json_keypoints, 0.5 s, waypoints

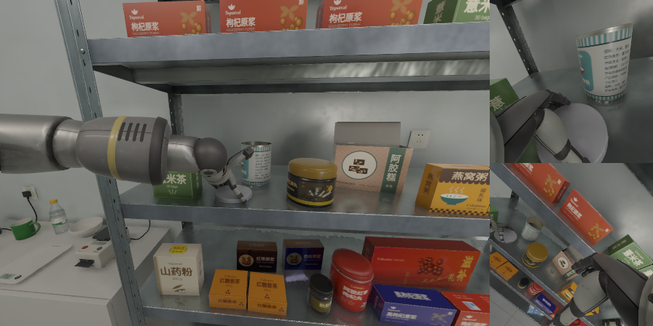R 337 -268 378, 0 0 -100, 100 0 0, 81, tips 13 -10 103, 18 89 104, 3 90 105, -11 90 102, -24 88 86. L 582 75 9, 32 -38 -87, -86 -50 -10, 81, tips 16 20 98, 18 -92 102, 3 -98 102, -9 -98 99, -24 -88 85. Camera 134 8 212, 97 8 -25, 8 -100 0
{"right": {"points": [336.7, -268.4, 497.9, 286.6, -268.2, 377.9, 387.2, -268.4, 378.0], "thumb": [12.5, -10.3, 103.3], "index": [17.8, 89.0, 104.3], "middle": [3.3, 89.6, 105.3], "ring": [-10.6, 89.9, 102.2], "little": [-23.7, 87.8, 85.8]}, "left": {"points": [543.3, 121.0, 113.1, 538.5, 49.8, 4.3, 624.9, 100.4, 13.9], "thumb": [15.8, 20.1, 97.9], "index": [18.1, -92.1, 102.4], "middle": [3.3, -98.0, 101.6], "ring": [-8.9, -97.8, 98.8], "little": [-23.8, -88.2, 85.3]}}

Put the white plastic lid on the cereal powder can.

{"right": {"points": [338.4, -268.7, 497.6, 288.1, -268.5, 377.6, 388.7, -268.7, 377.6]}, "left": {"points": [544.8, 119.4, 121.4, 538.5, 47.9, 12.9, 625.2, 98.3, 21.2], "thumb": [9.8, 18.1, 97.9], "index": [17.7, -89.2, 103.2], "middle": [3.4, -91.2, 103.6], "ring": [-10.0, -93.8, 99.8], "little": [-23.6, -89.4, 84.0]}}
